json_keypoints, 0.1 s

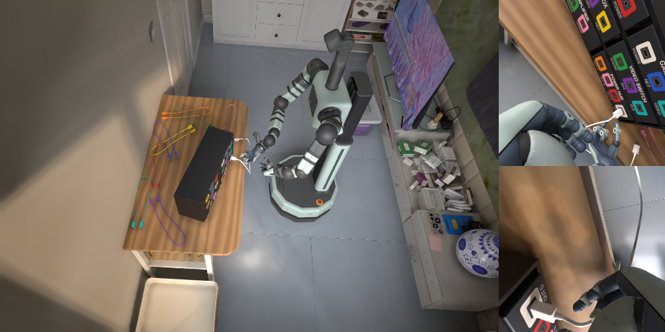R 524 165 46, 94 35 7, 2 16 -99, 12, tips 13 22 104, 13 57 105, 6 36 62, -8 34 55. L 416 306 219, 27 -95 -19, -43 -29 86, 24, tips 12 -21 104, 18 -58 106, 3 -57 105, -10 -58 102. Base. Camera 634 1270 1658, -8 -54 -83, -100 7 5
{"right": {"points": [412.1, 123.2, 37.4, 524.1, 162.0, 62.1, 524.7, 167.2, 30.0], "thumb": [12.5, 21.7, 104.0], "index": [12.8, 57.3, 105.3], "middle": [5.6, 36.4, 61.9], "ring": [-8.3, 33.6, 55.4]}, "left": {"points": [383.9, 419.0, 240.8, 406.7, 299.2, 237.3, 425.3, 311.8, 199.9], "thumb": [12.4, -21.4, 104.1], "index": [17.6, -57.9, 105.6], "middle": [3.5, -57.3, 105.0], "ring": [-10.4, -57.8, 102.2]}, "base": [0.0, 0.0, 0.000]}

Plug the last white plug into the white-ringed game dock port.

{"right": {"points": [389.1, 114.0, 45.8, 500.5, 153.9, 71.5, 501.3, 158.9, 39.2], "thumb": [12.5, 21.9, 104.0], "index": [12.2, 57.2, 105.3], "middle": [5.5, 36.9, 61.6], "ring": [-8.3, 33.7, 56.0]}, "left": {"points": [383.9, 418.9, 241.0, 406.7, 299.1, 237.4, 425.4, 311.7, 200.1], "thumb": [12.6, -21.1, 104.1], "index": [17.6, -57.8, 105.6], "middle": [3.5, -57.5, 105.1]}}
